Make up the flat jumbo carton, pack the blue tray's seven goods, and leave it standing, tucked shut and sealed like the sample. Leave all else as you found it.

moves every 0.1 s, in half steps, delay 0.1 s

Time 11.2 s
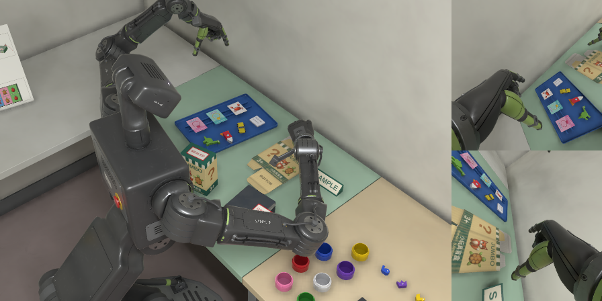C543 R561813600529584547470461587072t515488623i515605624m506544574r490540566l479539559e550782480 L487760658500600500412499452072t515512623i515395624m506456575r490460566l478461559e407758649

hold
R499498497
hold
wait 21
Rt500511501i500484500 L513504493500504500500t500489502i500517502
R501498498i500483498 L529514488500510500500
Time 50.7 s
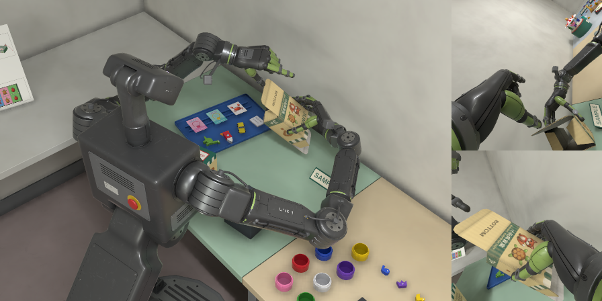C543 R553786601417538540524459588096t515486622i520598625m504596625r487595621l473594607e564789491 L537742591567574509430559540069t515510623i515396624m506456574r490459566l479461560e443773628

L527530502e492496506
L498538514499500498500e475522510
L471536521
L459536522
L463540521
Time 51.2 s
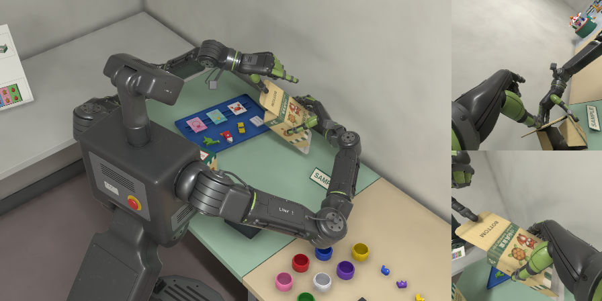C543 R553786601417538540524459588096t515486622i520598625m504596625r487595621l473594607e564789491 L538750593567574507429561536069t515510623i515396624m506456574r490459566l479461560e439773630

L472544520
R499498498501500502500 L482546519
L491548517
L496546514
L496528508
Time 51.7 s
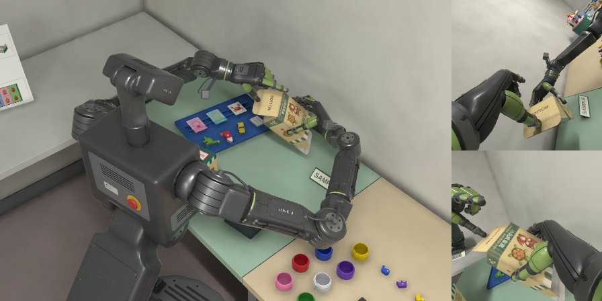C543 R553786601416538540524459588096t515486622i520598625m504596625r487595621l473594607e563789491 L533763598567574507429560537068t515509624i515396624m506456574r490459566l479461560e429783631

hold
Lt501502499
R497496500
L498500501499500498500
L499516506496498495500
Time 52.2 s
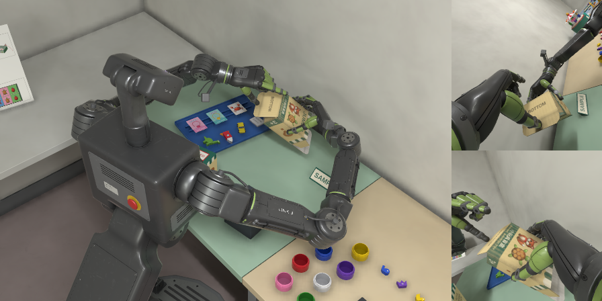C543 R553786601416537540524459588096t515486622i520598625m504596625r487595621l473594607e563789491 L533765598567574507429560537070t515511623i515396624m506456574r490459566l479461560e427785631

L502532509495498491500t500499500
L505536509496500488500t500498500
L508530507494502487500t500496501
L510522503496504488500t500496501
L511516501498502491500
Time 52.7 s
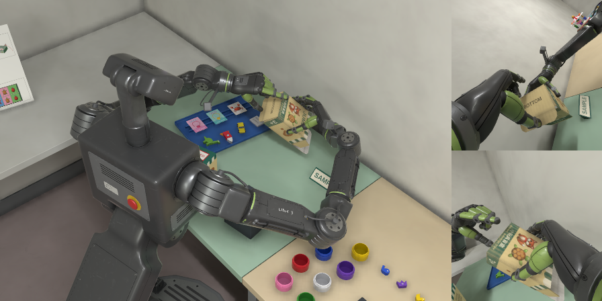C543 R553786601416537540524459588096t515486622i520598625m504596625r487595621l473594607e563789491 L535773600573568503435568534068t515509623i515396624m506456574r490459566l479461560e423793628

L510512500499502493500
L512508499499502493500
Rt500508502i502490502m501496501r499497501l500498501 L512504499
L510504497
hold
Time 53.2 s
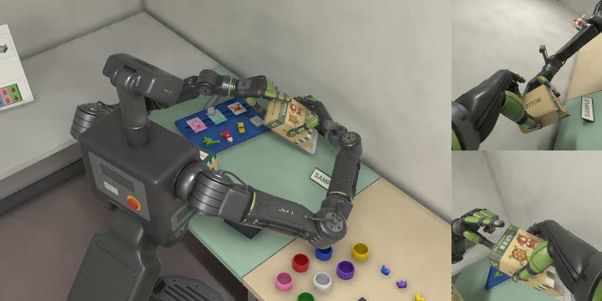C543 R554786601417538541524459588096t512486622i520598626m504597626r486595621l473597606e563789490 L538775601576565502438571534071t516512623i515396624m506456574r490459566l479461560e423796627

Rt503509502i501490501r500498500l499495502 L502502499
L491506502500500503500
L481508505503498510500t499494501
Rt503509502m500496500l498497501 L475502504506494523500
L476492501510488538500
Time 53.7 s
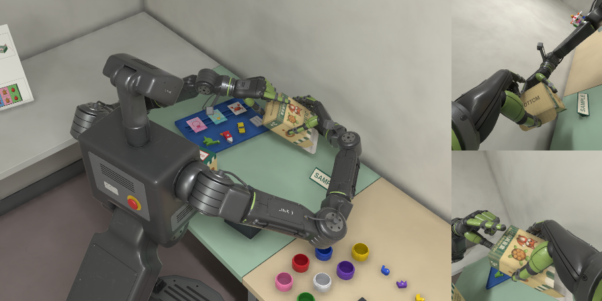C543 R553786601417538540524459588096t515486622i521598625m504597626r486595621l473596607e563789491 L536777601571570504433566534066t515507624i515396624m506456574r490459566l479461560e422795627

Rl499495502 L480480498512486547500
L485472494512486547500t500502500
Rt497508501i500488502r501498500l500496502 L492472493512486547500t500504500
L498480494512486544500
L498488497508492529500
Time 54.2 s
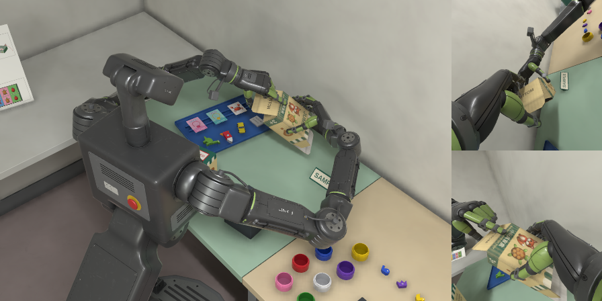C543 R553786601416537540524459588096t518487622i521599625m504597626r487595621l472594607e563789491 L531773601535592519409529529068t515509624i515396624m506456574r490459566l479461560e434776631

hold
Rt495508501m501495500l501497501
hold
Lt500492501i499505501
L502494503502504503500t500486501i499512501
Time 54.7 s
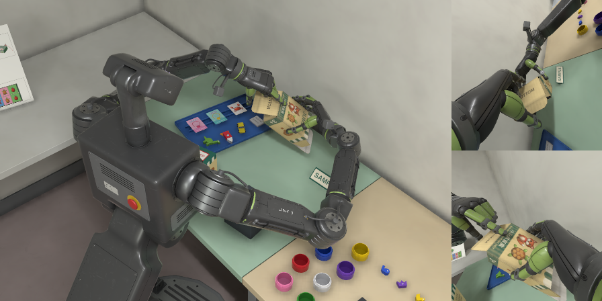C543 R553786601416537540524459588095t517487622i521598625m504597626r487595621l473594608e563789491 L531773601526594522406520527069t515510624i515397624m506456574r490459566l479461560e439769631

L508494507508508507500t500487500i500513500
L508496507t500490500i500511500
L504500502501502502500t500498501i501502501m500500499r500500499
Rt494508501l501497501 L503500500t500489502i501510503m500500497r500500497l500500498
L504500499t499479501i501519502l501500497
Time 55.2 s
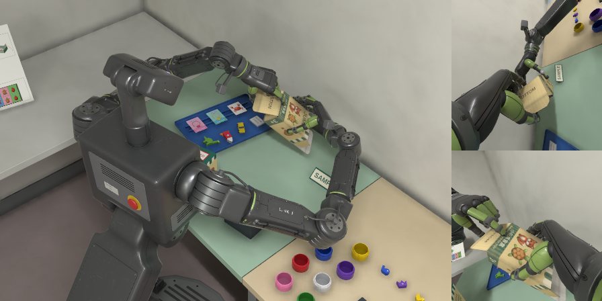C543 R554786601416537540524459588095t517487622i521599625m504597626r487595621l472594608e563789491 L533772602524594524406516531054t516500625i515407626m506456574r490459566l479461560e441767630

L504500499t499477500i501520501m500500497r500500497
L504502499500502497500t499478500i501520500m500500497r500500497l501499497
L503502500499502496500t499485498i501518498m500500497
L500500500t499488497i501520495m500500497r499500497l500500498
L500500500499500498500t499482496i501524494m500500497r499500497l500500498
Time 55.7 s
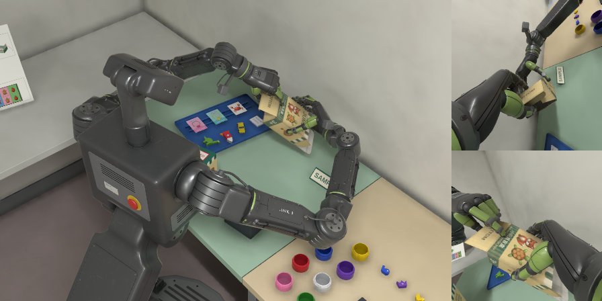C543 R553786601416537540524459588095t516487622i521598625m504597626r487595621l474594607e563789491 L535772602526594523407518532024t516478625i516422627m506456569r491459561l479460555e442768629

L502500499t500490498i501517496m500500497l500500498
Rr501497501 L502500499t500498500i500508499m500500497r500499497l500499498
Rt497507501i500496500m500494500r502495501 L503496498t500502501m500500497l500499498
Rt503514504i500492498m500491499r500498500l499500500 L503494498i499497502m500499499l500499499
Rt503514504m500491499 L502496496t499518501i499483502m500501510r500501508l500501506
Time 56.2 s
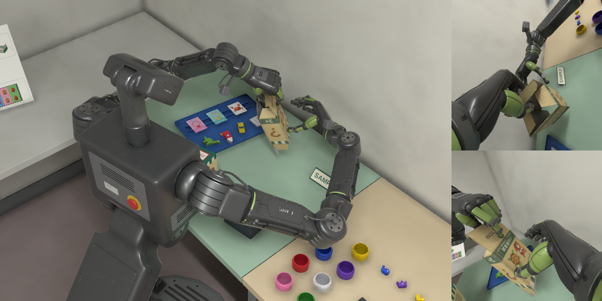C543 R553786601416537540524459588079t512496623i521587627m504592626r488592622l474589609e563789491 L536772602526594522407519532008t516470623i516438624m506456564r490459557l478459552e442768629

Rt503511500i500500499m500495499r499496499l499498500 Lt499530500i499476501m500501512r500501508
Rt501499499i500503500m500501500r500494500 Lt500531499m500500511
Rt500489498m500501500r500499500l499501499 Lt500513500m500499503r500500502l501501502
Rt500499499i500501500r500497500l499502499 Lt500499500m500500499r500500501l501500501
Rt500501499 Lt500493500r500500501
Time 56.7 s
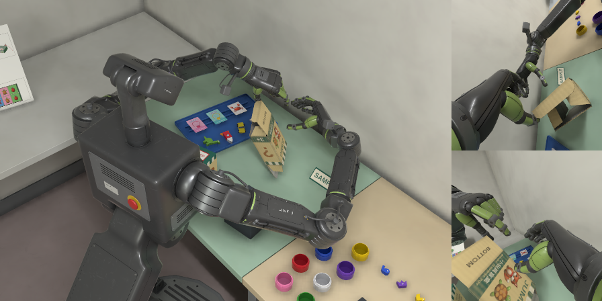C543 R553786601416537540524459588069t515501625i521584625m504586625r487588622l474584611e563789491 L536772601527594522407519532050t515500624i515414625m506456576r490460565l479461559e443768629

Rt501500500i500499500 Lt500495500l500500501
Rt500505500i500496500m500497500
Rt500502500i500499500m499500500
Rt500507500i500498500m500499500
Rt500502500i500503500m500501500
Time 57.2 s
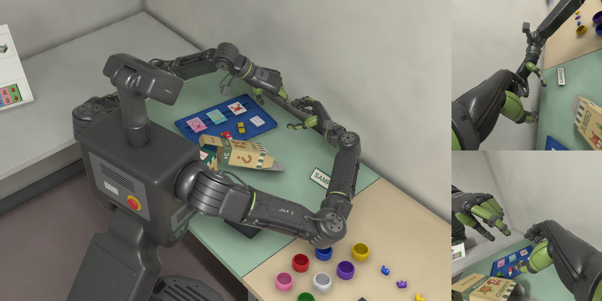C543 R553786601416537540524459588062t515507625i521582625m504584625r487586621l474583611e563789491 L536772601527594522407519532043t515493624i515414625m506457575r490460566l479461560e443768629

hold
Ri500502500
hold
hold
hold
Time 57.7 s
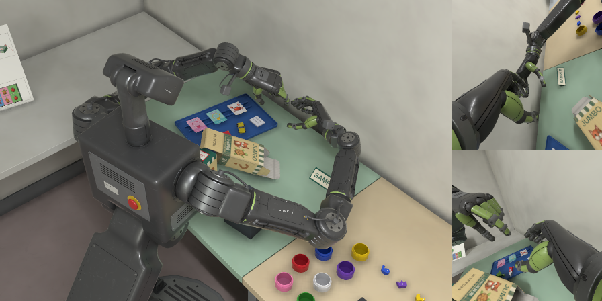C543 R553786601416537540524459588061t515509625i521585625m504585625r487586621l474583611e563789491 L536772601527594522407519532043t515493624i515414625m506457575r490460566l479461560e443768629

Rt500495500i500506500m500505500r500505500l499507498 L491494505505504496500t500504500i500496500
Rt500483499i500517500m500517500r500516500l498518493 L482488512509508493500t500516500i500484500
Rt500475495i500528494m500523498r500527496l499525488 L470478524514514489500i500484499
Rt500472491i500532486m500533488r500531489l498530482 L460472534520518487500t500511499
Rt499472485i500525484m500529484r500527486l497525480 L456468538523520484500t500504499
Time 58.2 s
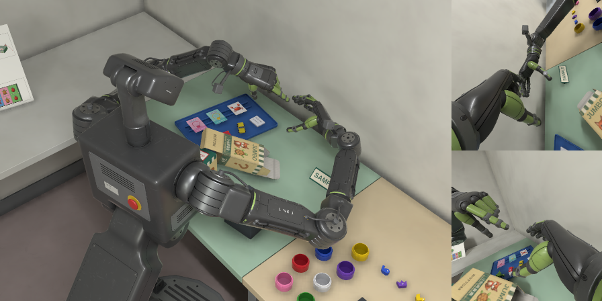C543 R553786601416537540524459588096t515489623i521607623m504604624r487607620l473602604e563789491 L533769605534590528411521541066t515508624i515399625m506457575r490460566l479461560e439768631

Rt498480487i500515489 L453468540525522483500
Rt500488490i500509493m500510493r500509493 L453466540525524483500
Rr500505496 L453466540525524483500
Rt501498497l499504496 L453468540525522483500
L453468540525522483500
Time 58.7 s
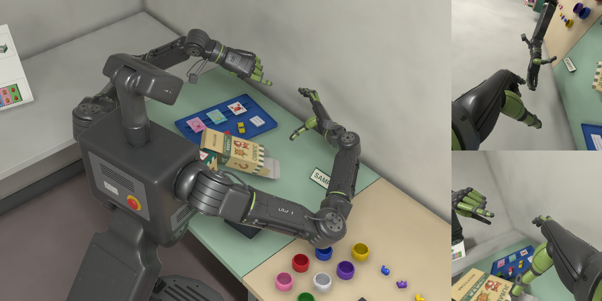C543 R553786601416537540524459588096t515464607i521629608m504630609r487630605l471620589e563789491 L521760616554575538426521563067t515510624i515401626m506457575r490460566l479461560e423769637

Rl499504496 L454468542525522483500
R494498499l499503496 L454468542526522482500
R485500497496498495500 L452468543526522482500
R471502495493498491500 L452468543525524483500
R453506492486496483500 L454468544525524483500
